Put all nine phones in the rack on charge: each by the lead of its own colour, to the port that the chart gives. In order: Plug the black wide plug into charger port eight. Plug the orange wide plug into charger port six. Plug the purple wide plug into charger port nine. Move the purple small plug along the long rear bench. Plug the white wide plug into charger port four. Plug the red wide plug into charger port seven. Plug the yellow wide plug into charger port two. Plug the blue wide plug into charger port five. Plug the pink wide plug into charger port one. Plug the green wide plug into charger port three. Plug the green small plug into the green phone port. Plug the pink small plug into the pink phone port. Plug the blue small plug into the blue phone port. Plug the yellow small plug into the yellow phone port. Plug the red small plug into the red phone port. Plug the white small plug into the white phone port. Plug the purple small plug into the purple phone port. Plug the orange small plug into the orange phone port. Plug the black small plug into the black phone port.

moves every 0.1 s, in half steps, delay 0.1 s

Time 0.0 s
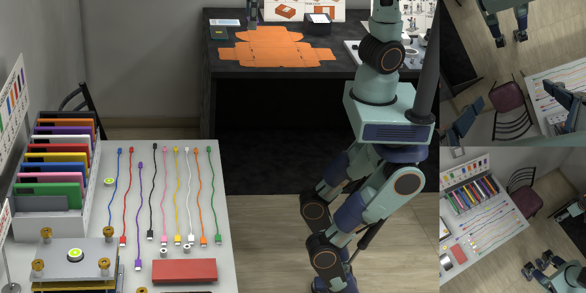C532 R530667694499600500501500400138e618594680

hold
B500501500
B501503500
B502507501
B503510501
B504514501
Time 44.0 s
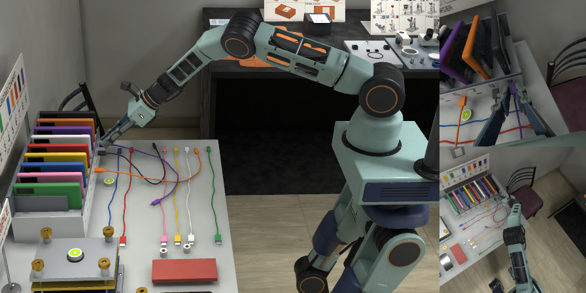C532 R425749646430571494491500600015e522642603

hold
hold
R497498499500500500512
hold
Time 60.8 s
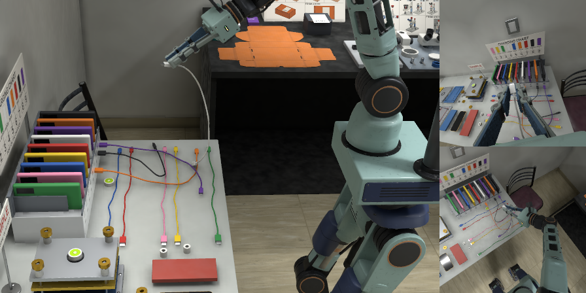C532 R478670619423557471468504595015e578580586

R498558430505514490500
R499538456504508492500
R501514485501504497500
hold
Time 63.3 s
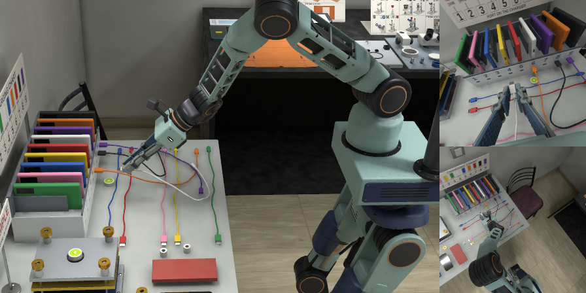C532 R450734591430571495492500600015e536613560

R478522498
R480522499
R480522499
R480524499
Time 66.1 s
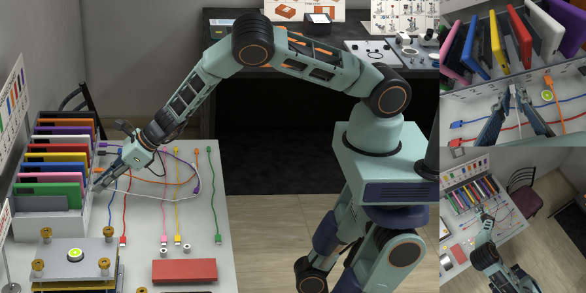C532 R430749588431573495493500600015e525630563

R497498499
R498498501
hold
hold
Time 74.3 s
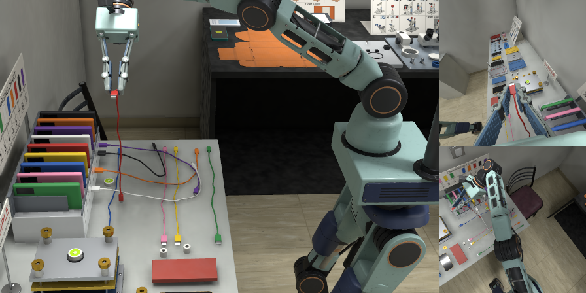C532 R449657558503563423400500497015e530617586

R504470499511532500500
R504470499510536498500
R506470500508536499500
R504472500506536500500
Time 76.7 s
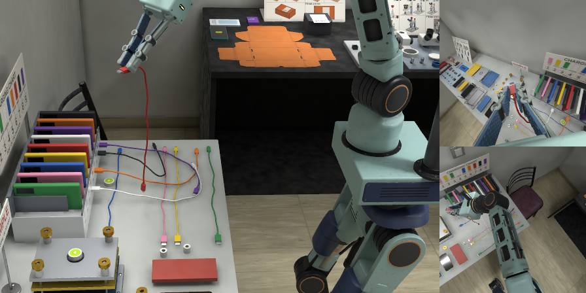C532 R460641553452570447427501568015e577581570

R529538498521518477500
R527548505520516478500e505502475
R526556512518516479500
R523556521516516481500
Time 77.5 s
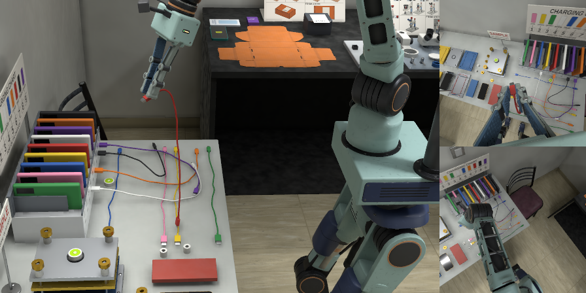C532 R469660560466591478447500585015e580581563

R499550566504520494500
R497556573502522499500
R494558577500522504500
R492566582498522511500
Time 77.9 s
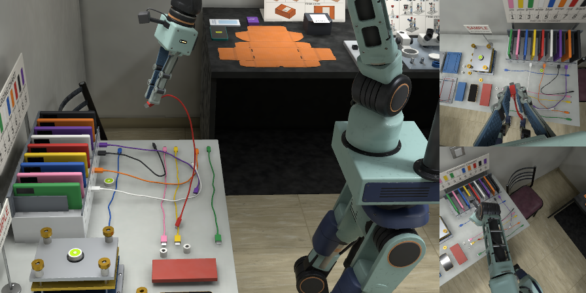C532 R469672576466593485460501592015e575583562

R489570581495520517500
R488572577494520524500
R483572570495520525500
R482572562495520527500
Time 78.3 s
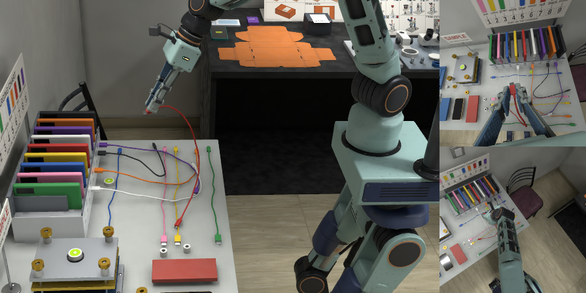C532 R466688593452587487475501597015e570584567

R480570554498518529500
R479568553499516526500e462516559
R478570551498514524500e447530552
R473576553499510520500
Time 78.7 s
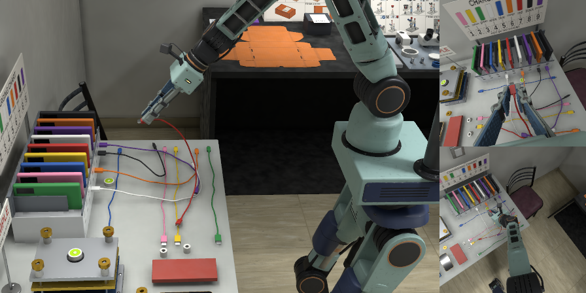C532 R462703605435576492488500599015e562587577

R466580553500506513500
R464580552501504508500
R464574547
R467564538
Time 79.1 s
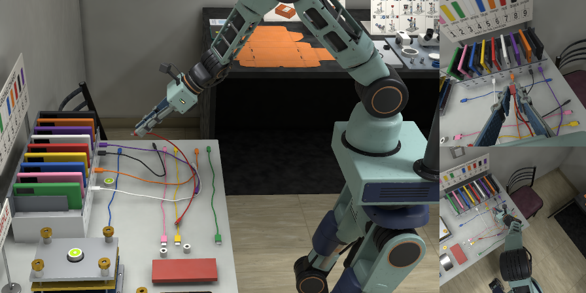C532 R456721616429571495492500600015e545599582

R471552526
R473540514
R475530507
R478526504
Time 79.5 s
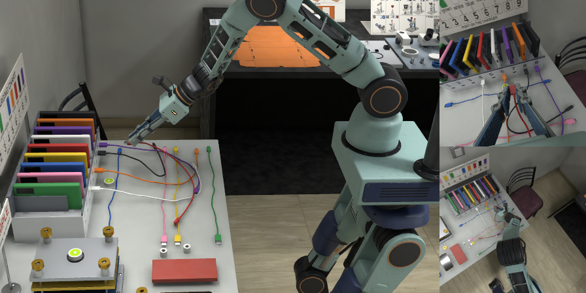C532 R450732621429570494492500600015e535611586

R479524501
R479524501
R479522501
R480522503
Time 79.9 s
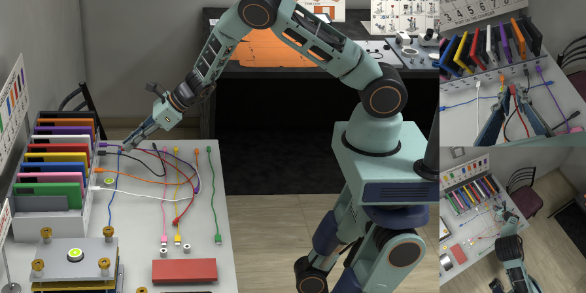C532 R445737622429570495492499600015e531617586

R480524503
R478524504
R480524503
R479522501
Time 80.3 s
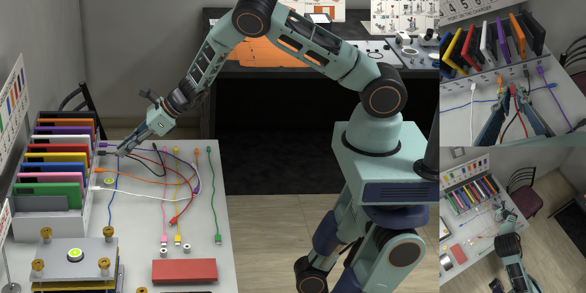C532 R440742623429570495492500600015e527622588

R479524501
R479524501
R482524503
R486518503
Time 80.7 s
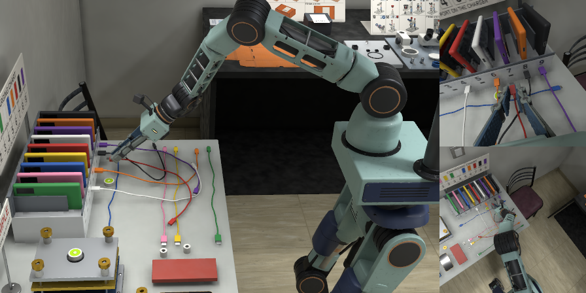C532 R436748623429570495492500600015e525628589

hold
hold
hold
hold
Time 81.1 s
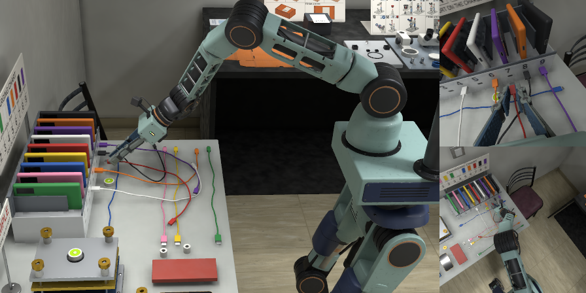C532 R435749623429570495492499600015e523631589

R480494499499500498500
R465490498e497506499
R471496498
R488504496
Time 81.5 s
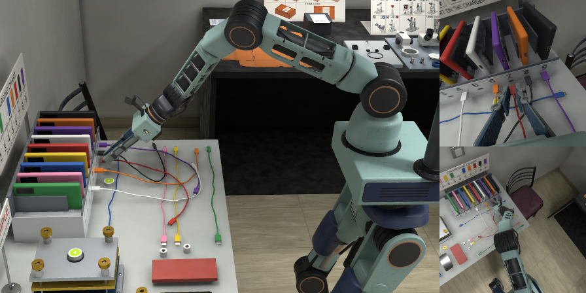C532 R430748623430571494492500600015e523631590

R495504498
R496504500
R494502500
R492500501
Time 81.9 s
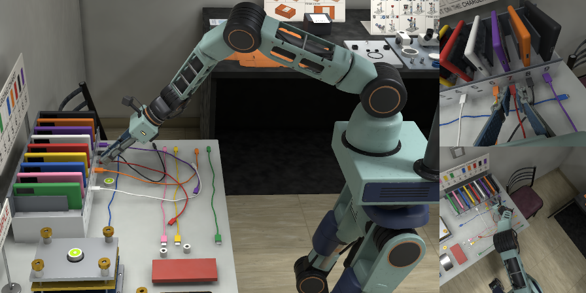C532 R429749623429570494492500600015e523633589

R485500499
R478498498500502500500
R475498496
R473498497
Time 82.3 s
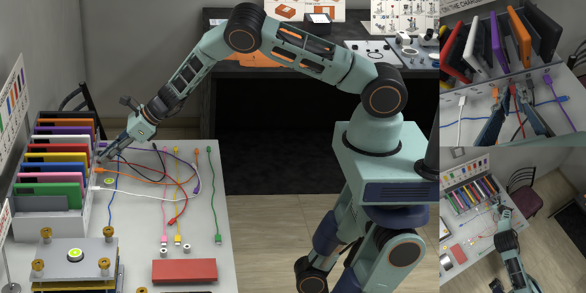C532 R427749623430572495493500600015e522633590

R476500498
R482498498
R489498500
R497500499
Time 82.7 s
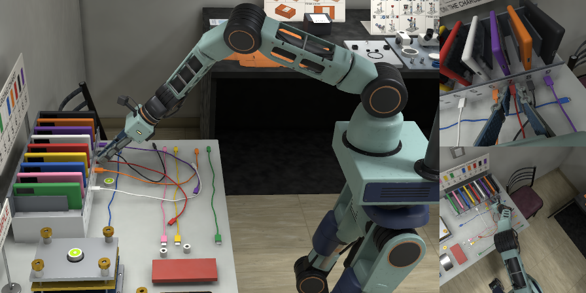C532 R426749623431572495493500600015e522634590

hold
R497498499
hold
hold
R497498499501500502512
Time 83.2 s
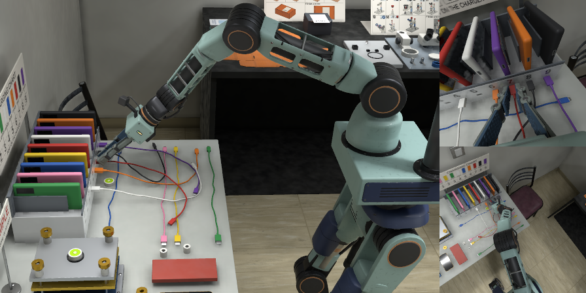C532 R426749623430571495493500600015e522634590

hold
hold
hold
R517490500498498501505
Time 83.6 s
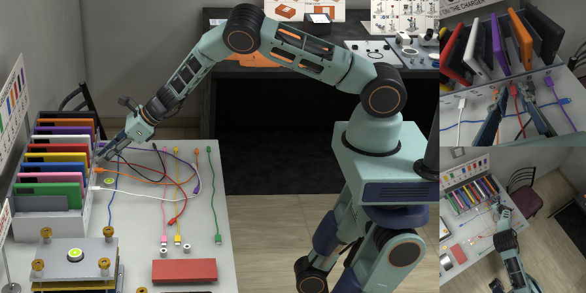C532 R426749622429570495493499600027e522634589

R548470497497494499500
R566458493500488500500
R565464486500482500500
R558476478499474498500
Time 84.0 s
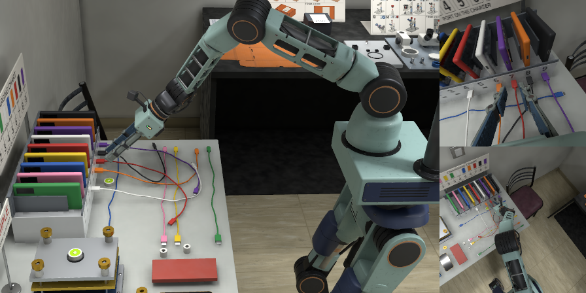C532 R435743622429570492489500599032e525626590

R553484472499468498500
R548490463500464500500e509488507
R542494459500464500500
R542498457499462498500
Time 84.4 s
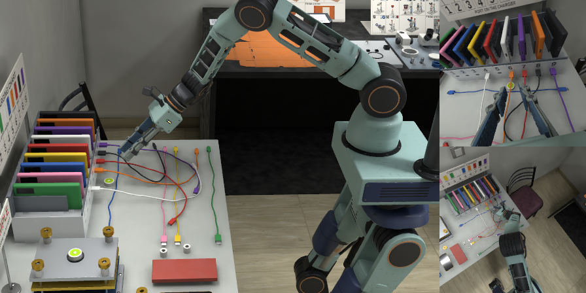C532 R447739615433570475464499593032e529620592

R540500458499462498500
R537502456497462499500
R536500453497462499500
R536500454500464500500
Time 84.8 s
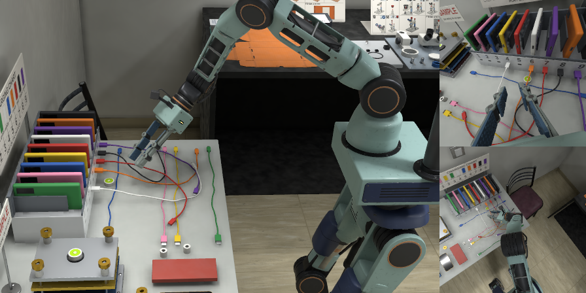C532 R455739607442571460443500582032e530620593

R536500454500464500500
R536500453499462498500
R535498455499462498500e493508492
R536498454498464501500e493506488
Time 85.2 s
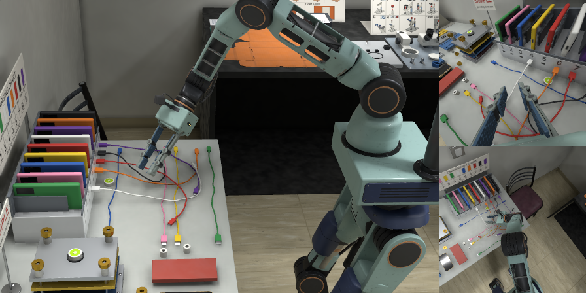C532 R463739597455571446423500564032e530620593

R536498454498464501500
R538498454500464500500
R536496453500462500500
R536498453499464498500
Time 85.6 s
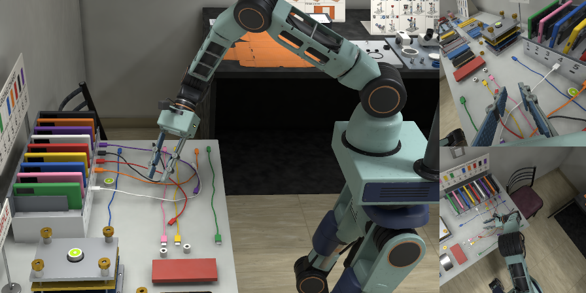C532 R471738587471571435409499541032e529621591

R535502455499464498500
R533504456500464500500
R529512457500466500500
R524522461499468498500
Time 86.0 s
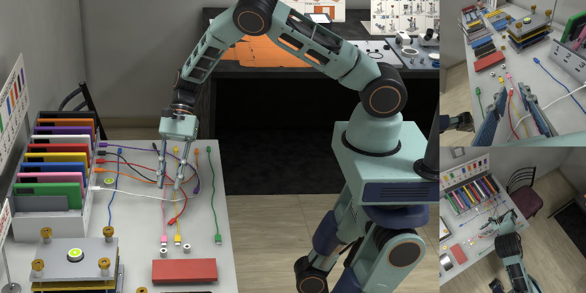C532 R478738577489571430401500514032e528622587

R519534465499470498500
R514530474498478501500
R507514489
R502502499
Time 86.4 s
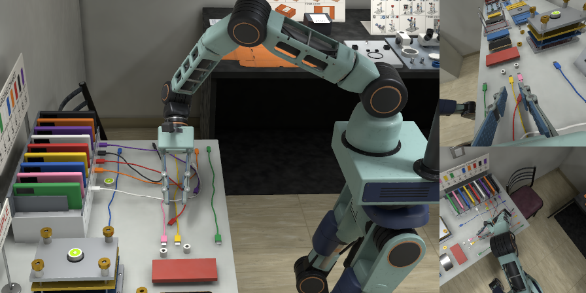C532 R482744569505570429400500493032e524627584

hold
hold
R502518470502500499491
R506536440e493514464
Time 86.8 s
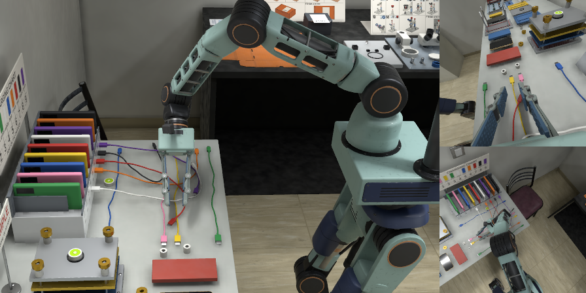C532 R483745569505570429400500493032e524628583

R507546433500502500500e491520465
R507544449
R505538466
R504532477
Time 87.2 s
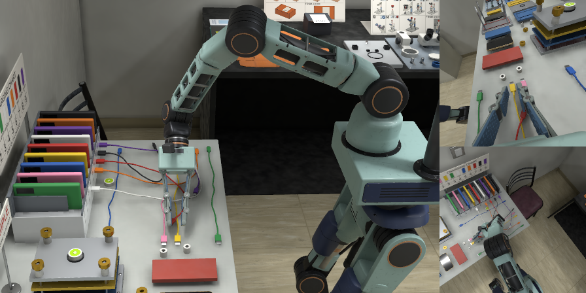C532 R484753557504570429400500494023e523632578

R500526487
R500520496
R500510500
hold
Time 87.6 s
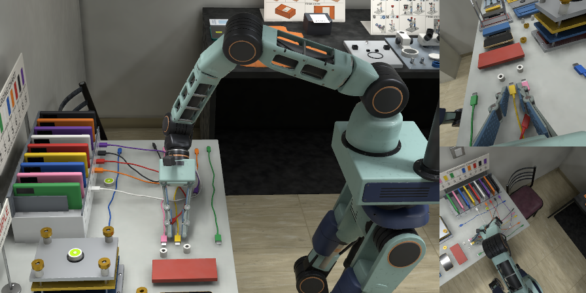C532 R484759554505570429400500494023e521635578

hold
R500504500502500499477
hold
hold
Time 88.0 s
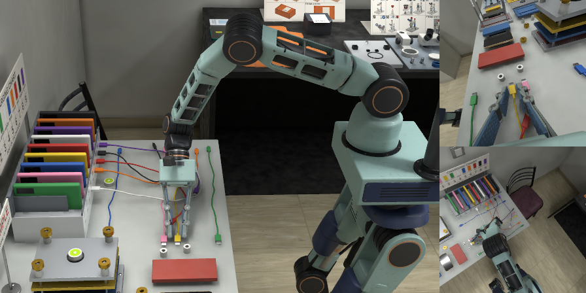C532 R485759554505570429400500494017e521636577

hold
hold
hold
R497458503
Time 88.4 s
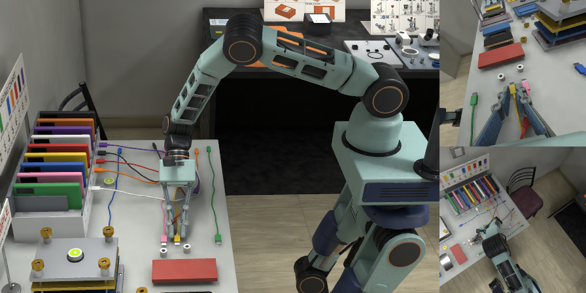C532 R485759554505570429400500494015e521636577

R495412504
R496388506e538420486
R496390506500500500500e538428488
R490390508499504498500e543430495
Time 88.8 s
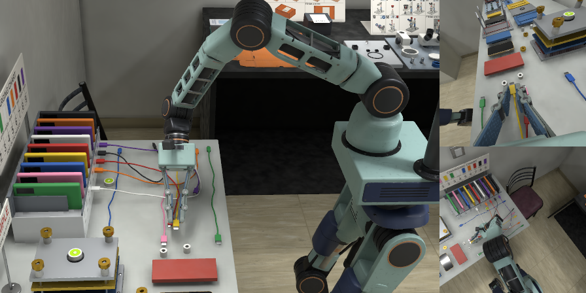C532 R484744555504571430400500494015e526624576

R491390510499510498500e548430497
R492392512502516499500e554428497
R492394512502522499500e564426495
R492392512502530499500e573426494
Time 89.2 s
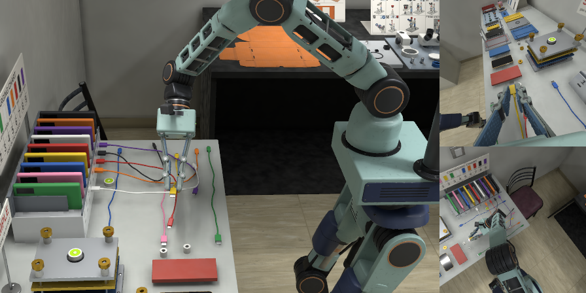C532 R482720557499572430400500502015e537608575

R492392512502534499500
R491392510500534500500
R491394510496534500500
R492398512494534500500
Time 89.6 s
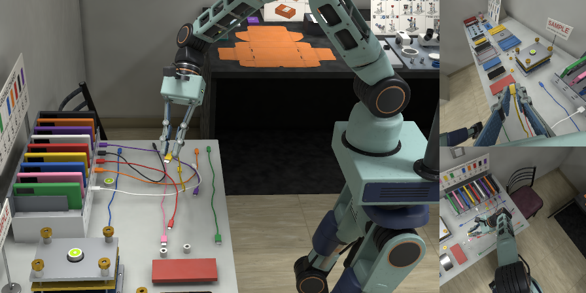C532 R480697559482573434403499526015e555592574

R493408509494530502500
R495420508492526503500
R496434506493522505500
R496446506493518505500
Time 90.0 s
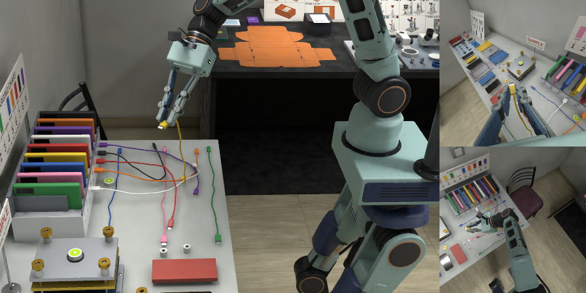C532 R478675562464569437413500549015e575581577

R498452505493514505500
R497458503494514502500
R497458503494514502500
R497454503495512504500
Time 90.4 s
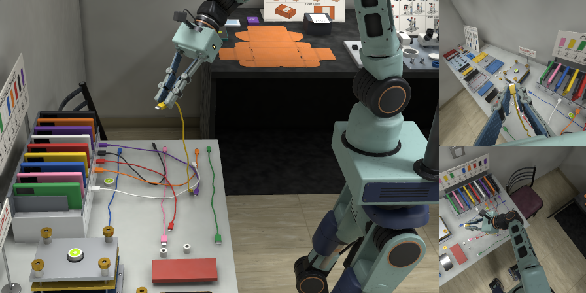C532 R478665563456565438419500558015e582579578

R498446505495510504500
R496436508497508503500
R498428511499506503500
R496432525500506500500
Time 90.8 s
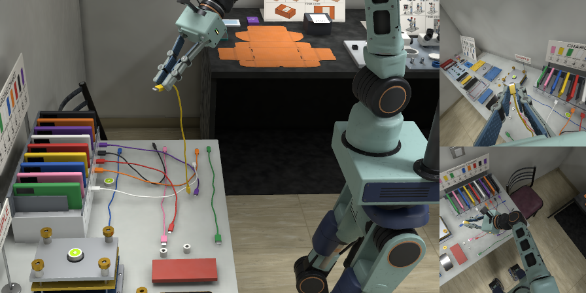C532 R477654564449562440424500565015e590577581

R496442536500506500500
R495466527
R498490511500502500500
hold
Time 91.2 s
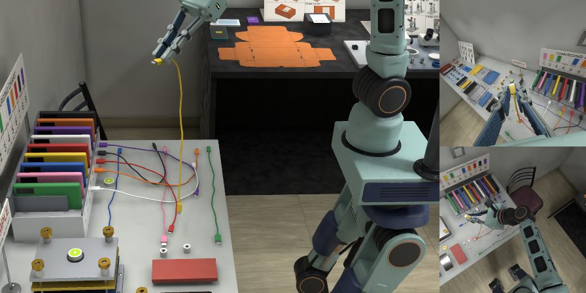C532 R476641569447562442426500567015e594576582

hold
hold
hold
hold
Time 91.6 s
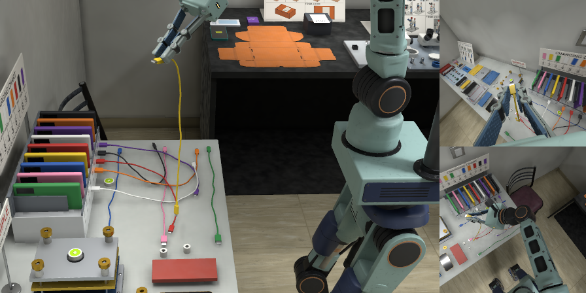C532 R476642570447562442427500568015e594576582

R500500513
R499500526
R496500536
R495498538
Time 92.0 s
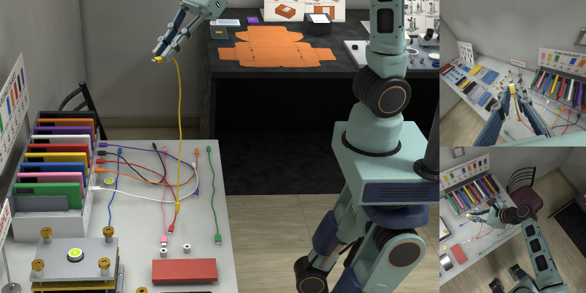C532 R476642572447562443427500568015e593576582

R495492549499506498500
R492486558499512498500
R491488567502516499500
R488498573501518497500
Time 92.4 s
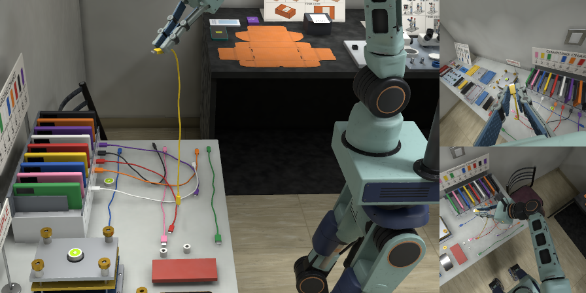C532 R475640584444562445430501572015e590577583

R488502577501518497500
R488506581501518497500
R490510576501518497500e472506500
R490520572501518497500
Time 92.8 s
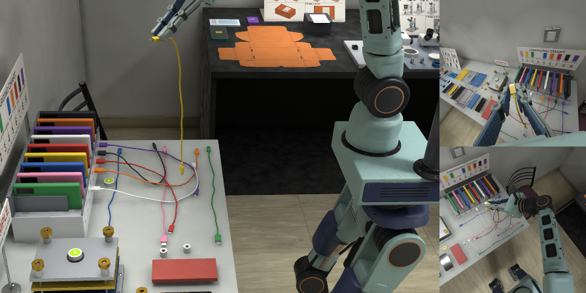C532 R472640599439564453439501579015e586578584

R489536557504516499500
R492548548504516499500
R497556531501516497500
R498558518501516497500
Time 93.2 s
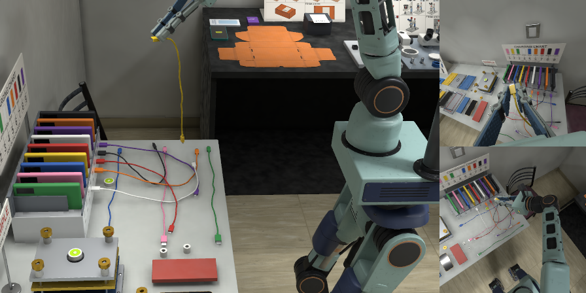C532 R470647612435565461449501586015e580579584

R499556498502512499500
R500550483502512499500
R501542468501512497500
R502538454501512497500
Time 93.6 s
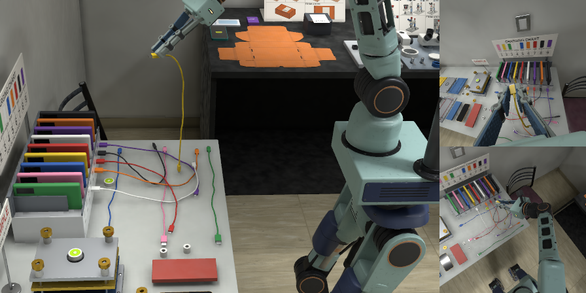C532 R470659613432566468458501591015e580579583

R501542446501514497500
R501546440501514497500
R500554432503514497500
R500554432501514497500
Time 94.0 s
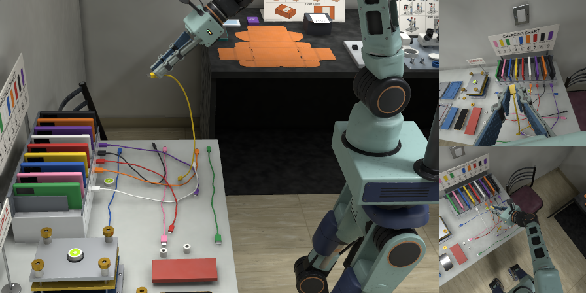C532 R470669602430567475468501595015e585578581

R503536456501510497500
hold
R500500500
hold
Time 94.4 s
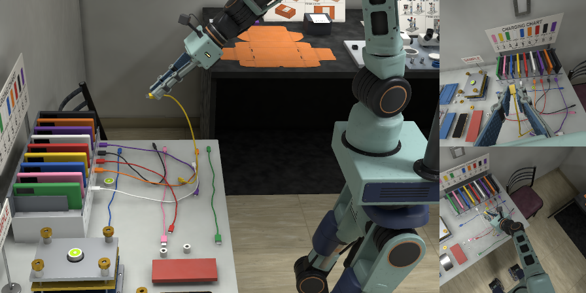C532 R471676592430569481475501597015e587577579

hold
hold
hold
hold
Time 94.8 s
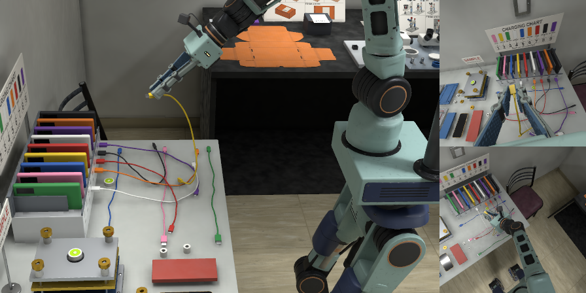C532 R470676592430569481475501597015e587577579

hold
R498532467500508500500
R495564436500514500500
R490584427502516499500e456516457
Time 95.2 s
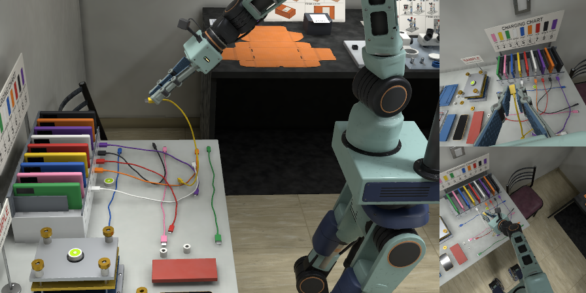C532 R470681588429569483478501598015e586578579

R484590440501516497500e436526436
R477594455501514497500e420540421
R470596464501512497500
R465596470502508499500
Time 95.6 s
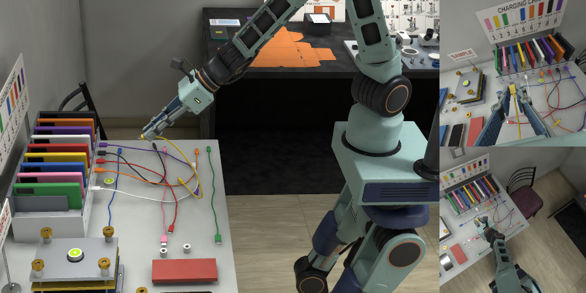C532 R466701576430571491488501599015e573583566

R463594475501506502500
R464590477
R465582481
R467566485
